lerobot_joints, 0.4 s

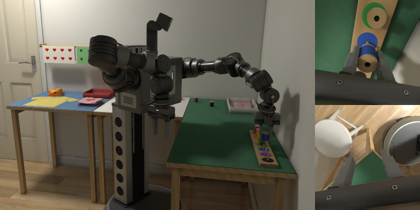R joints 130 49 -122 136 -72 18 82, 389 -324 908, 0 0 -100, -100 0 0, 51. L joints 103 -4 -127 46 -70 35 81, 668 113 837, 0 0 -100, 87 50 0, 31. Torso joints 604. Base. Camera 1135 -1224 1332, -63 74 -25, 76 65 1
{"right_j1.pos": 130.4, "right_j2.pos": 49.4, "right_j3.pos": -122.4, "right_j4.pos": 135.5, "right_j5.pos": -72.2, "right_j6.pos": 17.5, "right_j7.pos": 81.7, "right_grip.pos": 46, "left_j1.pos": 102.8, "left_j2.pos": -3.6, "left_j3.pos": -127.2, "left_j4.pos": 45.8, "left_j5.pos": -70.2, "left_j6.pos": 35.1, "left_j7.pos": 81.4, "left_grip.pos": 28, "t1.pos": 604.3, "forward.pos": 0.0, "left.pos": 0.0, "turn_left.pos": 0.0}

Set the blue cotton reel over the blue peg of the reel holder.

{"right_j1.pos": 130.4, "right_j2.pos": 49.4, "right_j3.pos": -122.4, "right_j4.pos": 135.5, "right_j5.pos": -72.2, "right_j6.pos": 17.5, "right_j7.pos": 81.7, "right_grip.pos": 46, "left_j1.pos": 101.5, "left_j2.pos": -4.3, "left_j3.pos": -128.3, "left_j4.pos": 44.3, "left_j5.pos": -69.7, "left_j6.pos": 35.7, "left_j7.pos": 80.5, "left_grip.pos": 20, "t1.pos": 604.4, "forward.pos": 0.0, "left.pos": 0.0, "turn_left.pos": 0.0}
